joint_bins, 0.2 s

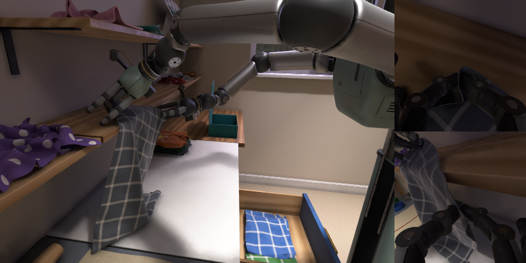R joints 88 31 -124 81 29 0 -163, 758 2 1041, 63 77 -10, 74 -63 -24, 0, tips 0 -9 145, 23 78 145, 0 5 148, -23 77 145. L joints 104 36 -101 77 -48 -21 -131, 836 233 1125, 79 -1 -61, 13 -97 19, 0, tips 0 8 144, 23 -78 146, 0 -6 148, -23 -78 145. Torso joints 744. Base. Camera 467 830 1268, 17 -93 -32, -98 -19 2

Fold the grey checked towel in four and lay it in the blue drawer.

132 136 127 148 124 111 125 0 128 126 130 128 128 128 128 130 133 128 128 129 129 143 128 152 134 126 122 0 128 126 127 128 128 128 128 130 126 128 128 129 128 128 128 128
